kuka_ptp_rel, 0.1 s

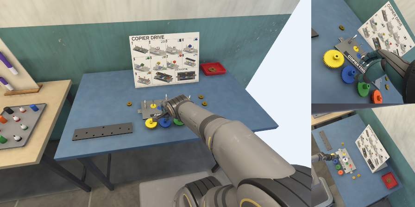R joints -7 -19 0 139 -15 21 19, 407 35 71, 5 -2 -100, 100 0 5, 33, tips 13 17 104, 20 62 105, 5 62 105. Torso joints 441. Base. Head -9 47. Camera 18 146 574, 68 -11 -73, -16 -99 0

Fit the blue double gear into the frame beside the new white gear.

PTP_REL {A1 -0.03, A2 -0.01, A3 -0.02, A4 0.00, A5 -0.05, A6 0.01, A7 0.05}
